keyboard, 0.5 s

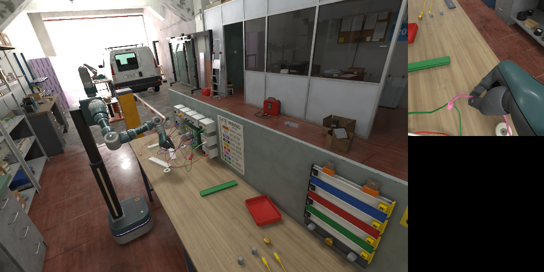R -294 668 1243, 58 81 2, -18 16 -97, 0, tips 14 42 125, 17 51 126, 7 45 63, -10 43 56, -22 42 51. Base. Camera 1763, -5 44 90, 99 11 0

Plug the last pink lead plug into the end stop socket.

> a3 r3 s29 k2 e4
